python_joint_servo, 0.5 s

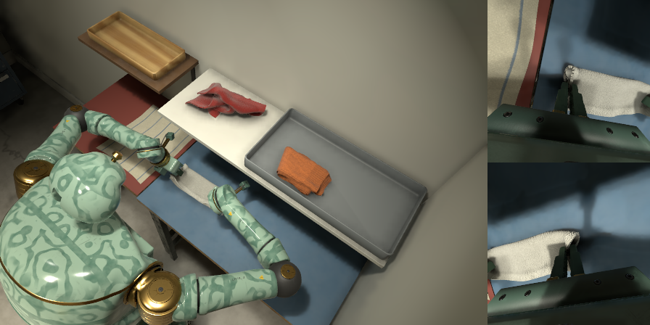R joints 94 44 -91 123 -143 86 57, 499 -120 806, 31 20 -93, 4 -98 -20, 7. L joints 84 41 -80 125 -154 99 57, 487 102 806, 33 -19 -93, 4 -98 21, 6. Torso joints 193. Base. Camera 70 -472 1960, 44 30 -84, 63 -78 5
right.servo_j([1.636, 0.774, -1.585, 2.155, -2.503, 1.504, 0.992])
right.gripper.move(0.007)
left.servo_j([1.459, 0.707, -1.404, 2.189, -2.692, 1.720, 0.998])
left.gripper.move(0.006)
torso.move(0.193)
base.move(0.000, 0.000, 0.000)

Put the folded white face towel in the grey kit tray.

right.servo_j([1.707, 0.883, -1.489, 2.271, -2.376, 1.555, 0.968])
right.gripper.move(0.000)
left.servo_j([1.551, 0.674, -1.332, 2.261, -2.606, 1.826, 1.025])
left.gripper.move(0.000)
base.move(0.000, 0.000, 0.001)
